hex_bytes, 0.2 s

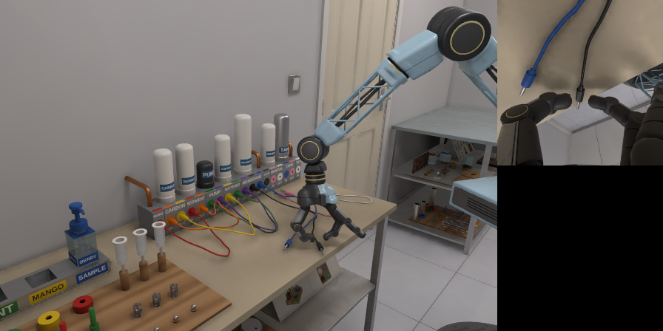R 214 587 1014, 9 98 -20, 99 -5 16, 26, tips 0 -26 158, 30 125 157, 0 24 160, -30 123 159. Base. Camera 1415, 0 33 95, 100 0 0

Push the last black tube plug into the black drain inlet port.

8358028AD800800800D7C8008128018008008008007E5800800800800800800800
